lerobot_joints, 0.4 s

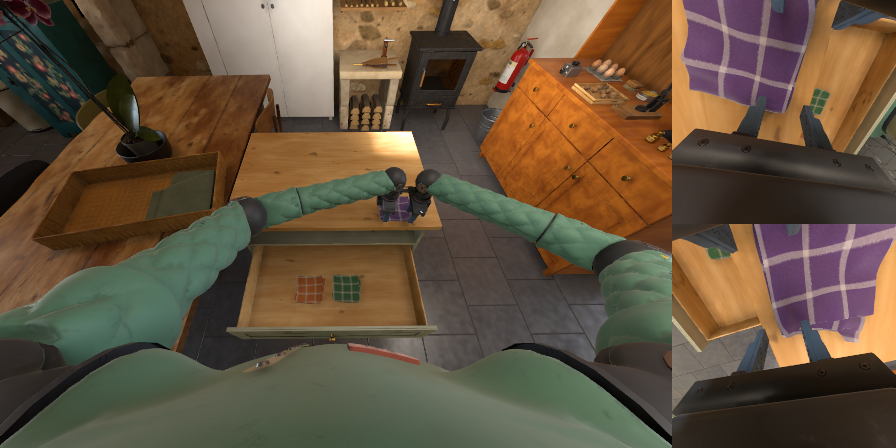R joints 43 51 -67 99 58 -76 -42, 721 -317 817, 5 3 -100, 100 -5 5, 46. L joints 53 5 -80 77 51 -84 -24, 728 -211 818, 4 -4 -100, -100 6 -4, 48. Torso joints 853. Base. Head 0 55. Camera 137 -5 1600, 57 0 -82, 0 -100 0
{"right_j1.pos": 42.8, "right_j2.pos": 50.8, "right_j3.pos": -66.7, "right_j4.pos": 98.7, "right_j5.pos": 58.5, "right_j6.pos": -75.8, "right_j7.pos": -42.2, "right_grip.pos": 42, "left_j1.pos": 53.4, "left_j2.pos": 5.3, "left_j3.pos": -80.5, "left_j4.pos": 77.0, "left_j5.pos": 51.4, "left_j6.pos": -83.6, "left_j7.pos": -23.6, "left_grip.pos": 44, "t1.pos": 852.5, "forward.pos": 0.0, "left.pos": 0.0, "turn_left.pos": 0.0, "pan.pos": 0.1, "tilt.pos": 54.9}

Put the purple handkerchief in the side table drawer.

{"right_j1.pos": 42.7, "right_j2.pos": 50.8, "right_j3.pos": -66.7, "right_j4.pos": 98.7, "right_j5.pos": 58.1, "right_j6.pos": -75.7, "right_j7.pos": -41.8, "right_grip.pos": 42, "left_j1.pos": 53.3, "left_j2.pos": 5.4, "left_j3.pos": -80.6, "left_j4.pos": 77.1, "left_j5.pos": 50.8, "left_j6.pos": -83.2, "left_j7.pos": -23.5, "left_grip.pos": 44, "t1.pos": 852.5, "forward.pos": 0.0, "left.pos": 0.0, "turn_left.pos": 0.0, "pan.pos": 0.1, "tilt.pos": 54.9}
